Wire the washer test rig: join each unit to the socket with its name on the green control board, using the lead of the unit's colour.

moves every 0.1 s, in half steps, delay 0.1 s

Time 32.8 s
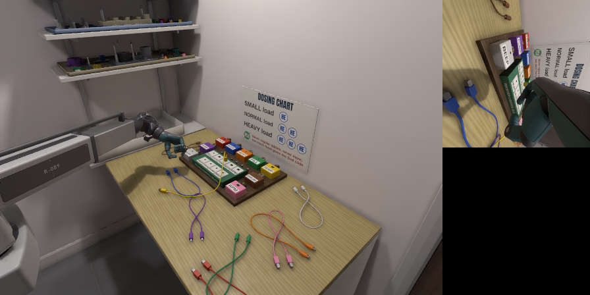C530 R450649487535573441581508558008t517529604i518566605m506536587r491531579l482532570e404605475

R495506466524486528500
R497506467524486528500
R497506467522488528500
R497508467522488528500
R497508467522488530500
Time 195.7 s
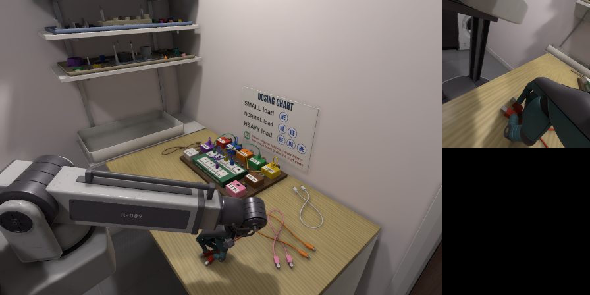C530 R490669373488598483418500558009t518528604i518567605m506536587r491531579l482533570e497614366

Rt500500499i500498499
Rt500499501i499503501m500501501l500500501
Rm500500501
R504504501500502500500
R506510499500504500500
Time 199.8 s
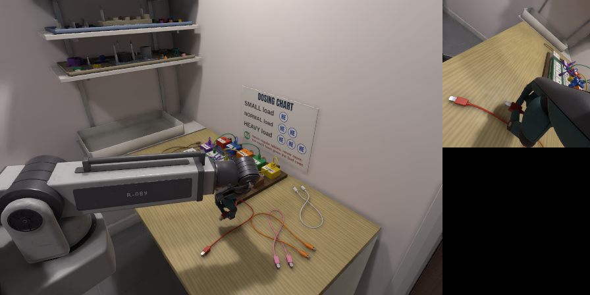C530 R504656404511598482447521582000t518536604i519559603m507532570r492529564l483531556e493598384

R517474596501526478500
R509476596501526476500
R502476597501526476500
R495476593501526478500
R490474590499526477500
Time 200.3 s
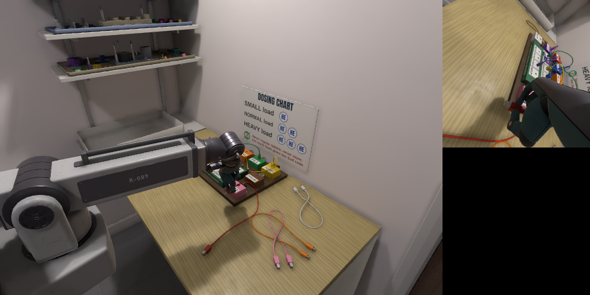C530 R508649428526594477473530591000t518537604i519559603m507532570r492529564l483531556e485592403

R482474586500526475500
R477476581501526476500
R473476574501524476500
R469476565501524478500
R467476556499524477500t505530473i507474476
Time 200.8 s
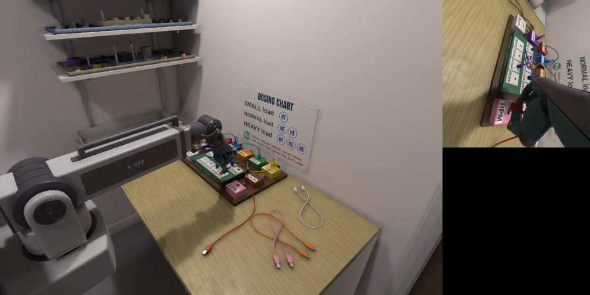C530 R503642450538587469501533594000t518537604i519559603m507532570r492529564l483531556e470588422

R464476549499526477500t504527477i506476480m500500499r500500498
R464476541499526477500t504527476i506476479
R467478536499526477500t505530472i507474476
R471478536499524477500t505531470i507473474
R477476540501524478500
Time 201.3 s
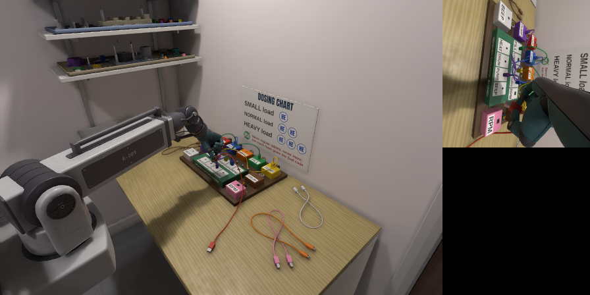C530 R494635462546578458530531590000t518537604i519559603m507532569r492529564l483531556e453586437

R484476550501526478500
R492478560499526477500t506530471
R499484567499526479500
R502490572499526479500t505528475i506475478
R502498572499524477500t503525479i505477482m500499499r500499497l500500499
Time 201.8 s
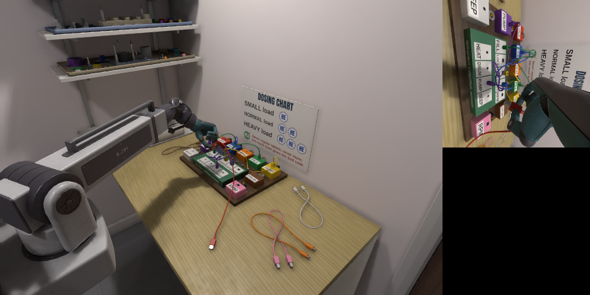C530 R491629475550568446555523580000t518537604i519559603m507532569r492529564l483531556e443586456

R502506572499524477500t503521483i504481487m500499498l500500498
R502510572499524477500t502517487i503484491
R504512573499526479500i503484490m501500500r499500499l501500500
R504516573499524479500t502516488i503485491m500501501r499501500l501500502
R503520568499522479500t503520485i504482488m500501502
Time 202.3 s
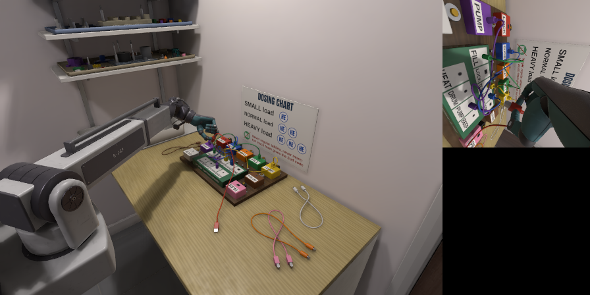C530 R491630494548557434576511564000t518537604i519559604m507531568r492528562l483531554e440594484

R502534556498520483500
R503550542499514487500
R501570521499506494500t504523482i505480485
R503578507500502498500t504525479i506478482
R502570500t504528476i506475479l500500502
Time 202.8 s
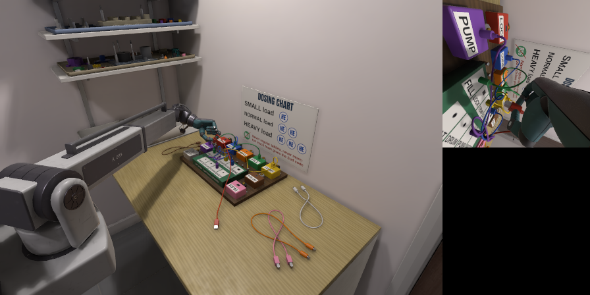C530 R491640507545550426586500552000t518537604i519559604m507532569r492529563l483531555e440609504

R502556498t505530473i508473474
R500536498500500500500t505531471i508472472r500500499
R502522498t505531471l501500501
R502508500
hold
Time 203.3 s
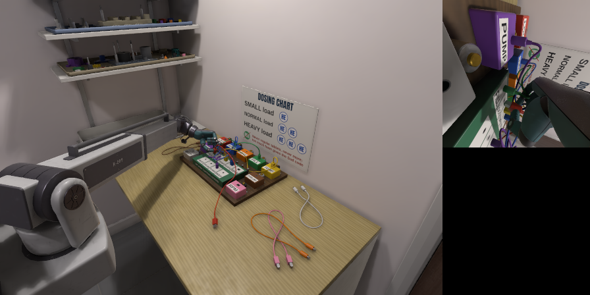C530 R491653507545549425586500551000t518537604i519559603m507532569r492529563l482531556e440621505

Rt505528475i507474476l501500500
Rt504525480i506476481m500499498r500499498l501500498
Rt503522484i505479485r500499497
Rt502518488i504483489
Rt502517489i503484490m500500501r499500500l500500501
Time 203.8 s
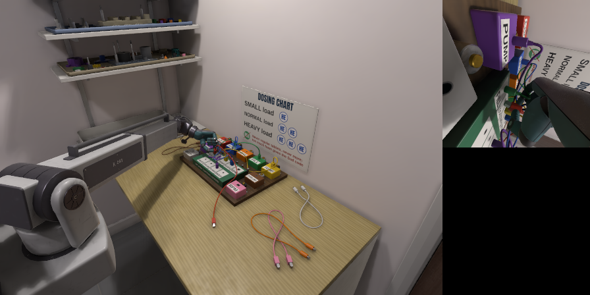C530 R491653507545550426586500551000t518537604i519559603m507532568r492528562l483531554e440621505

hold
R502502498
hold
R503500497m500501500r500501500l501500502
hold
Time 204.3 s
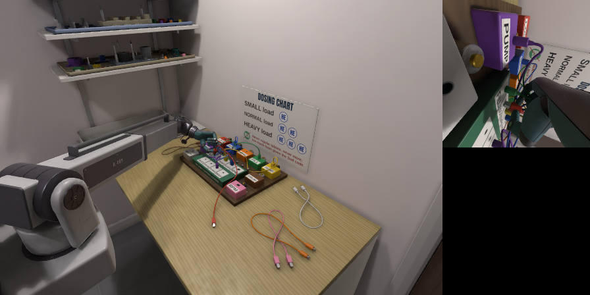C530 R491654507545550426586500551000t517537605i520559604m507532569r492528562l482531555e440621505

hold
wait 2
R507500497
R513500497500502500500
R519500496
R522502495500502498500
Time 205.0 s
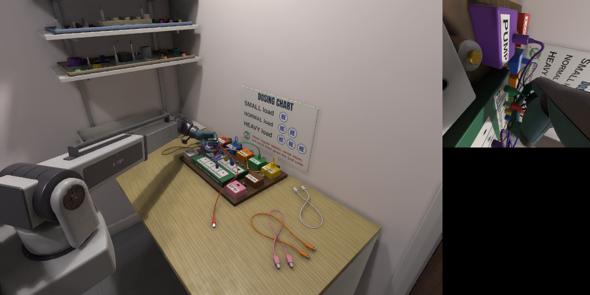C530 R492654506544550425586500551000t517537605i520559604m507532569r492529563l483531556e441621504

R522502493502502498500
R522502493
R520502494500502500500
R517504496
R511508498500502498500
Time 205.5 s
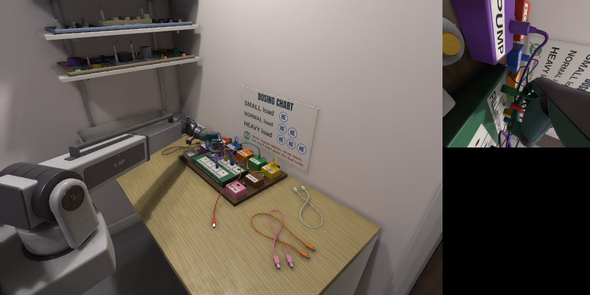C530 R497654505543550425587499550000t517536605i520559604m507532569r492529563l483531556e445621504

R504510499
R500508502
R497504505
R496502507
R494504507t503520486i503482487
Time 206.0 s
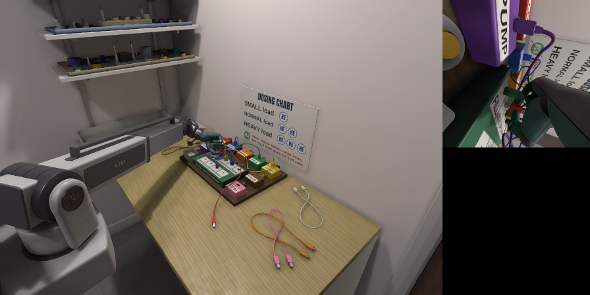C530 R498656505543550425587498549000t517537604i520559604m507532569r492529563l483531556e446623504

R496506507t504523482i504479483
R497508505t505526479i505477480
R499508504500500502500t506528476i506475477
Rt507531473i507473474
Rt508531471i508472472
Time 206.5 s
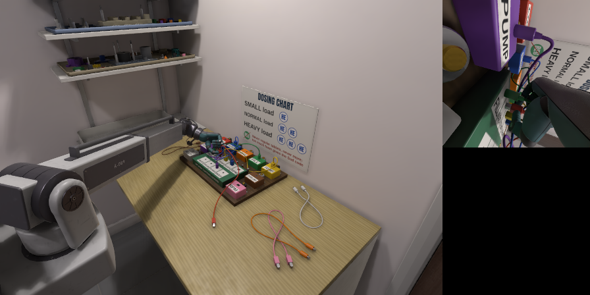C530 R497656506543550425587498548000t515537604i519559604m507532569r492529563l483531556e445624506

hold
Rt509531470
hold
hold
R502502500500502500500
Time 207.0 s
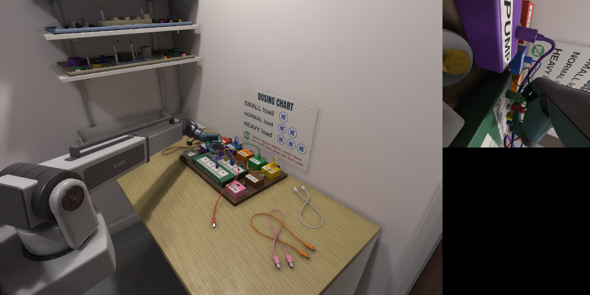C530 R497657506543550425587498549000t514538605i519559603m507532569r492529563l483531556e445624506

R502502500500504500500
R502502500500506500500
R502502500500506500500
hold
R502504502
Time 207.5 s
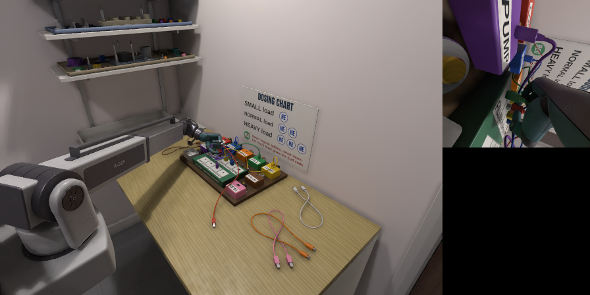C530 R497657506541549423589498545000t514538605i519559603m507532569r492529563l483531556e446624507

R500506502
R499508504
R499510504
R499510504
hold
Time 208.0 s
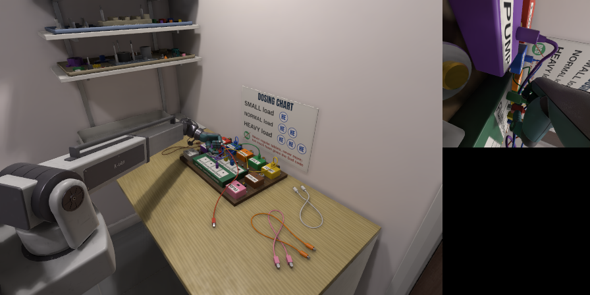C530 R497657507540549423589497545000t514538604i519560603m507532569r492529563l483531556e446625508

hold
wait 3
R502506502
R502510502
R502516502
R502520502
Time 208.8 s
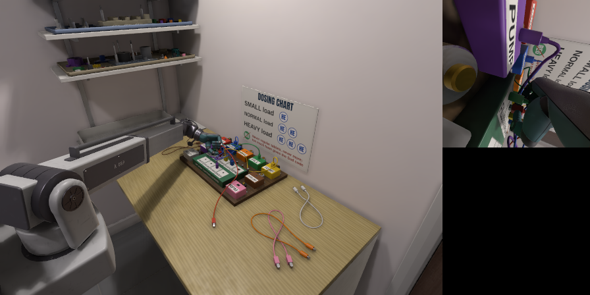C530 R497658507540549423589497545000t514538604i519560603m507532569r492529563l483531556e446626508

R504520501
R504524501
R504520501
R504516501
R504510499
R504506499
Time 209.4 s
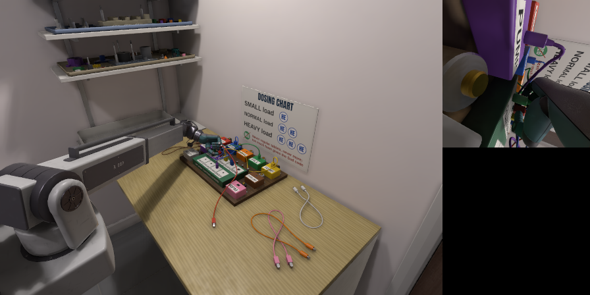C530 R496659507541550423589497545000t511538604i519560603m507532569r492529563l483531556e446627508

R504504499
hold
hold
R504502501
R504498499
R504492499
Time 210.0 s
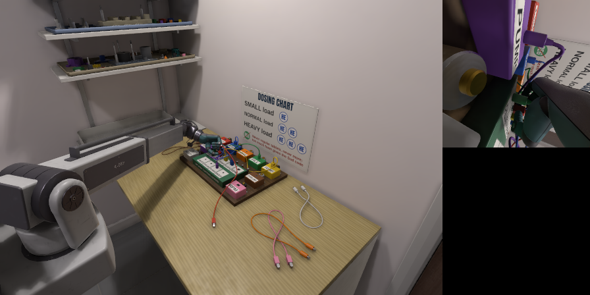C530 R496659507540550423589497545000t512538604i519560603m507532569r492529563l483531556e445627508

R504488501
R504486501
R504482501
R504478499
R504474499
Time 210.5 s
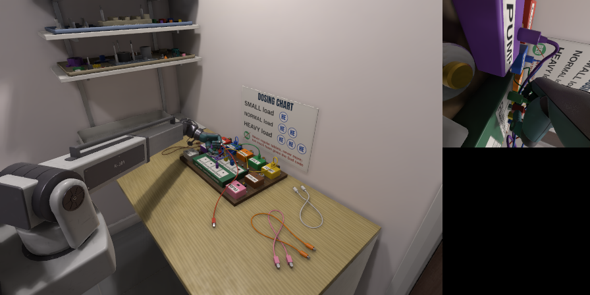C530 R497657507540549423589498545000t514538604i519560603m507532569r492529563l483531556e446624508

R502464498t508528475i506473477l501500500
R502454498t508525480i506476481m500499498r500500498l501500498
R502448498t507521484i505479485r500499497
R502452498t506517488i503483489
R500468500t506516489i503484490m500500501r500500499l501500501
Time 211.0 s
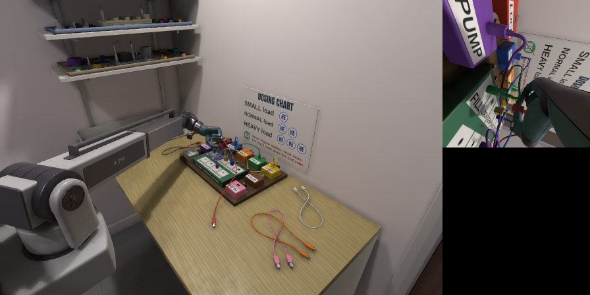C530 R497647507540550423589498545000t514538604i519560603m507532568r492528562l483531555e446615507

R498492500
R494516499
R494528501m500501501r499501501l501500502
R494534501
R494532501
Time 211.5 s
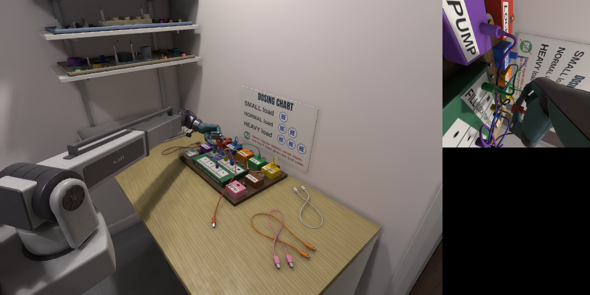C530 R496646507540549423589498545000t514537604i520559603m507532569r492528562l483531555e445615507

R494530501
R496524501
R498514500
hold
hold
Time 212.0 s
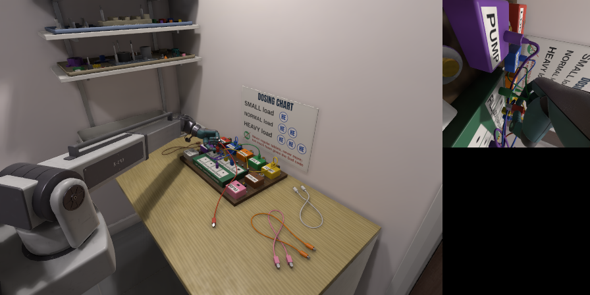C530 R494652507540549423589498545000t514537604i520559603m507533570r492529563l483531556e443621508

hold
R505508497500496502500
R509514496499492504500
R513514497499492504500
R518510502500494502500
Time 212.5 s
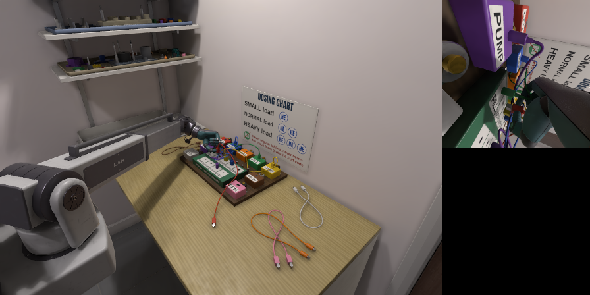C530 R494654507542550424588499547000t514537604i520559603m507533570r492529563l483531556e444621506

R523506507
R524502510
R524500512
R522500511
hold
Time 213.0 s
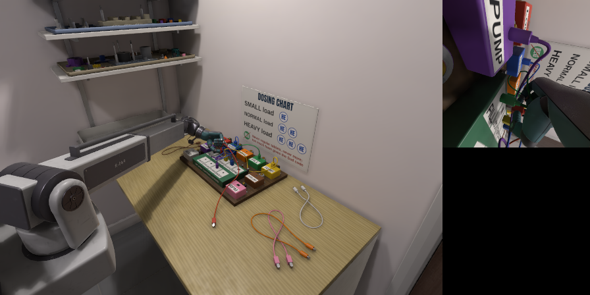C530 R500655508543550425587500550000t514537604i520559603m507533570r492529564l483531556e448622507

R504500499
R494500492
R487500487
R483500484
R487500487
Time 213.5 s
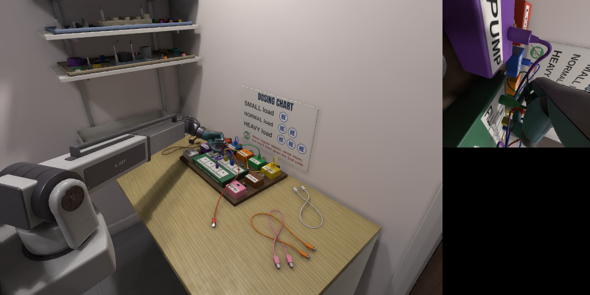C530 R499655508543550425587500550000t514537604i520559603m507533570r492529564l483531556e448622507

R492500492
hold
hold
hold
R498498498499500504500
R495498495500502508500
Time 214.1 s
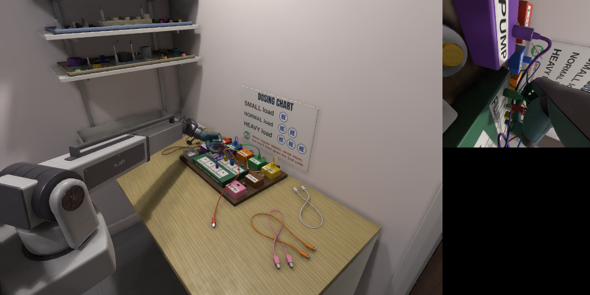C530 R497655506543550425587500550000t514537604i520559603m507533570r492529564l483531556e446622505

R495498493499504514500
R495498493496504518500
R497498493493502521500
R499500496493502523500
R500500498493502521500
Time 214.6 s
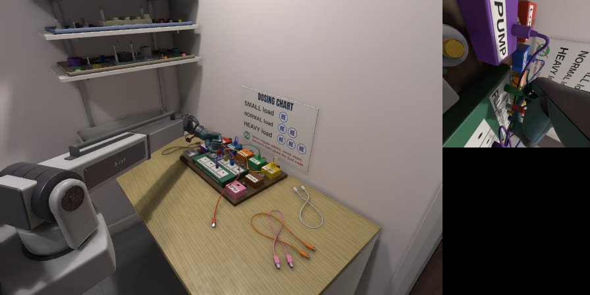C530 R495655505535553423587512548000t514537604i520559603m507533570r492529564l483531556e448618505

R502500498494500517500
R502500498495500511500
hold
hold
hold
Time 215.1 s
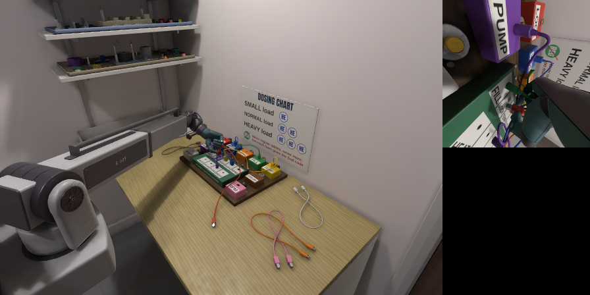C530 R495655504528553420585525546000t514537604i520559603m507533570r492529564l483531556e451615507

R506500501500502500500
R509500504
R511500505500502500500
R511502505
R509502504
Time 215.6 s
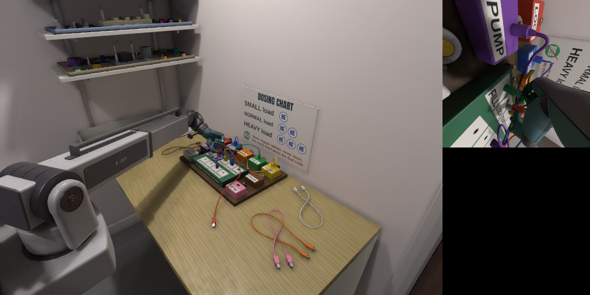C530 R496656505527553420586525545000t514537604i520559603m507533570r492529564l483531556e453615508

R507504504
R507504504
R507502504501500496500
R506502501502500490500
R502504500504498484500
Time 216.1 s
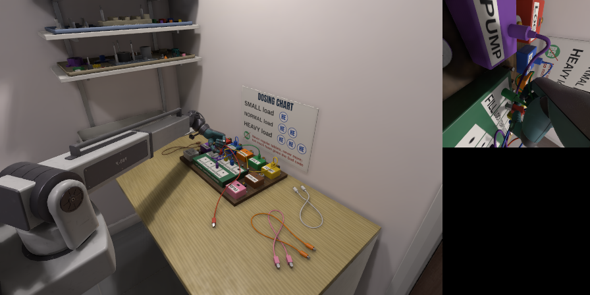C530 R498656506527553420586523545000t514537604i520559603m507533570r492529564l483531556e454616509

R498504500505498479500
R496504499506498473500
R497504497508500473500
R497504495507500477500t506520486i503482488
R498506498505500487500t506523483i504479485
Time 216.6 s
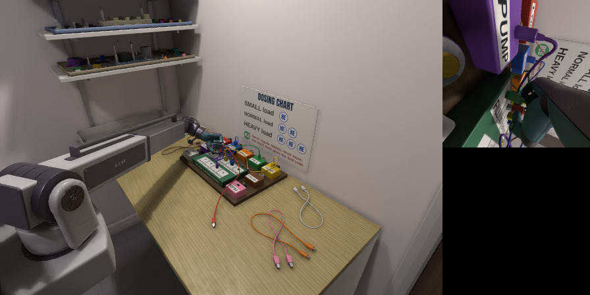C530 R497657506539550423589502546000t514537604i520559603m507533570r492529564l483531556e448622508

R500508498501500494500t507526480i505477482
Rt508528476i506475478
R502504498500500500500t509531473i507474475
Rt509532471i507473473
hold
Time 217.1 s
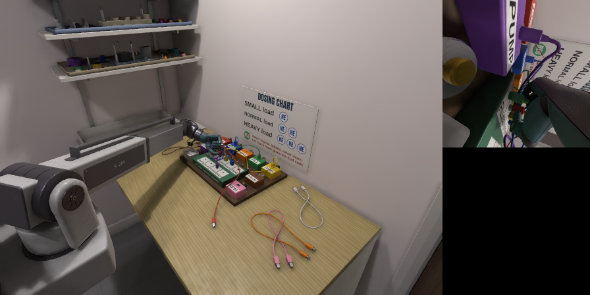C530 R497658506541550424589497546000t513537604i519559603m507533570r492529564l483531556e446625507

hold
Rt509528475i506475477
Rt508525479i505477481m500499499r500500498l500500499
Rt507521484i504480486m500499498r500499497
R502502498t507519486i504483488m500499499r500499498
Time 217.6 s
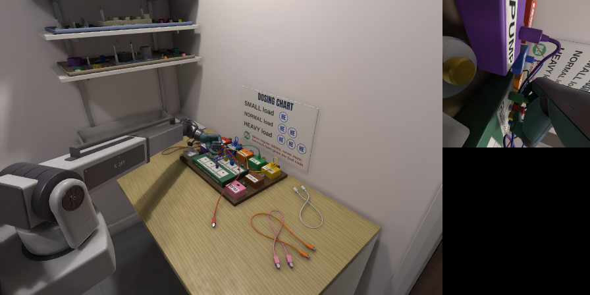C530 R497658506541550424589497546000t513537604i519559603m507532569r492529563l483531555e446625507

Rt507522483i504480485r500500499l501500501
Rt508526479i505477481m500501501r500501500
Rt508528476i506475478
R500502498t509530472i507473474l501500502
R500506500t509531471i507473473r499500500
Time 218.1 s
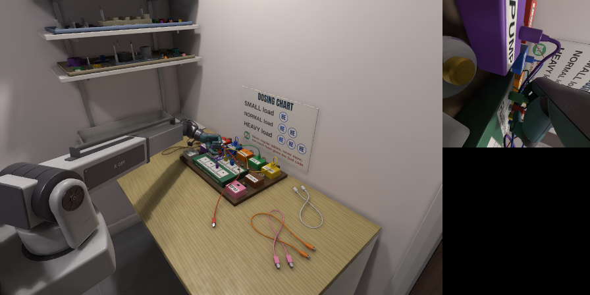C530 R497658506541550424589497546000t514537604i519559603m507532569r493529563l483531555e446625507

R500510500
R500516498
R500520498
R502522498
R502524498
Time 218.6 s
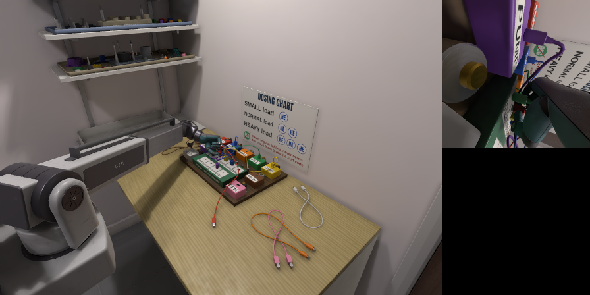C530 R497660507542550424589497546000t512538603i519560603m507532569r492529564l483530556e445627507

hold
R504516499
R504510499
R504508499
R504506499
hold
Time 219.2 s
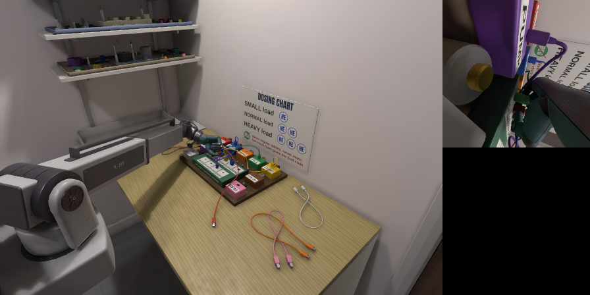C530 R497660507542550424589497546000t512538603i519560603m507532569r492529564l483530556e445627507

hold
Rt510529473i507472474m500500501l500500501
Rt509522484i505478484m500500505r500500503l500500502
Rt506505496i501493497m499502509r499502510l500501508
Rt505492501i499505502m499503515r500501509l500501510
Rt505490501i498507503
Rt504490501i499508503r500501503
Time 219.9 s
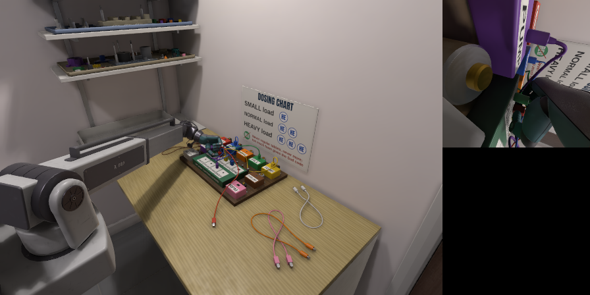C530 R497660507541550424589497546000t516534604i519561603m506534581r492530572l482531564e445627507

Rt502495500i499508503m500501503r500501503l500501502
Rt500499500i498507503m500502503l500501502
R504504499t500501500i498506503r500501503l500501502
R502502502i499505502l500501504
R498496508m500501502
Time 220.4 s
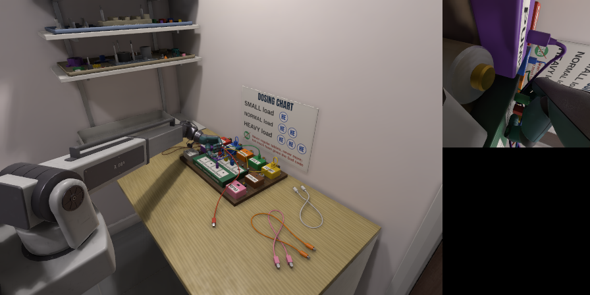C530 R496660507542550424589497546009t517528604i518567605m506536587r492531577l482532568e445627507

R490488518m500500501
R478476524m500500499
R467464525i500499500m500499499
R460454522i500498500
R460446515i501496499
